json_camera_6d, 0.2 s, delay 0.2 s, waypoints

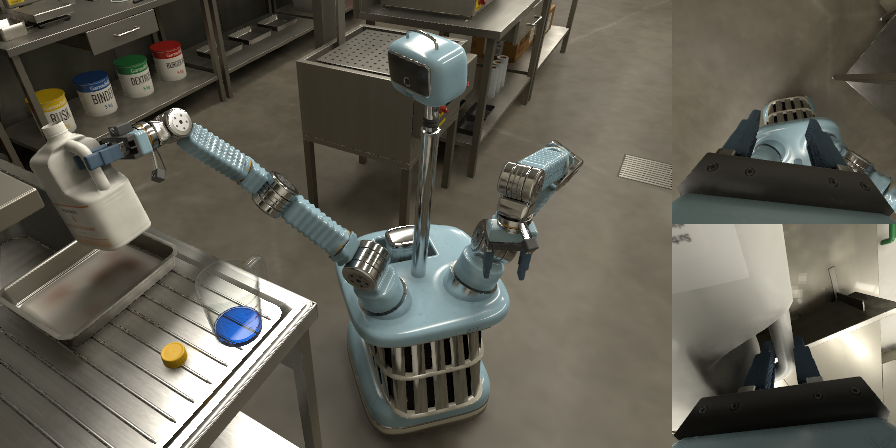R -496 -124 990, -52 46 -72, 83 7 -56, 29. L 372 105 1103, 3 85 53, -99 -4 12, 64. Camera 1704, -4 -78 -63
{"right": {"position": [-0.496, -0.124, 0.990], "rotation": [0.206, 0.886, 0.416, 0.826, 0.070, -0.559], "gripper": 0.029}, "left": {"position": [0.372, 0.105, 1.103], "rotation": [-0.122, 0.533, -0.837, -0.992, -0.043, 0.117], "gripper": 0.064}}

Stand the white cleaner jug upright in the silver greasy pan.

{"right": {"position": [-0.505, -0.094, 1.002], "rotation": [0.182, 0.887, 0.424, 0.834, 0.090, -0.545], "gripper": 0.000}, "left": {"position": [0.372, 0.106, 1.103], "rotation": [-0.123, 0.522, -0.844, -0.992, -0.045, 0.116], "gripper": 0.064}}
